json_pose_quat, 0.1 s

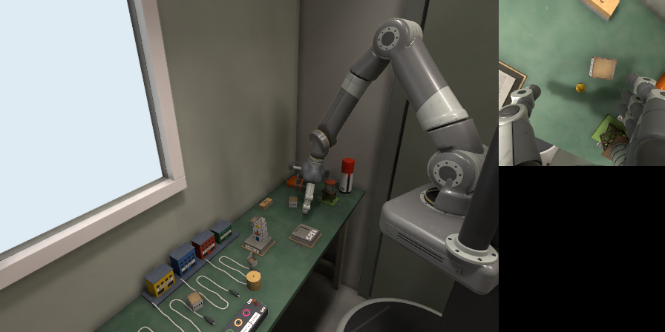R 539 110 730, 15 15 -98, 80 -59 3, 140, tips 0 -83 176, 30 81 178, 0 80 179, -30 81 178. Camera -240 778 1361, 80 -42 -42, -48 -87 -5
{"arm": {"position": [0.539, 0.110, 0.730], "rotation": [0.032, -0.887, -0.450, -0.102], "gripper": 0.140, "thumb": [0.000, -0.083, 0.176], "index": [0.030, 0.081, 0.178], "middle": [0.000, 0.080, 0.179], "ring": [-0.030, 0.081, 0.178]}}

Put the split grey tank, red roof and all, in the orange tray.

{"arm": {"position": [0.539, 0.109, 0.731], "rotation": [0.033, -0.885, -0.453, -0.102], "gripper": 0.123, "thumb": [0.000, -0.075, 0.176], "index": [0.030, 0.070, 0.178], "middle": [0.000, 0.070, 0.179], "ring": [-0.030, 0.070, 0.178]}}
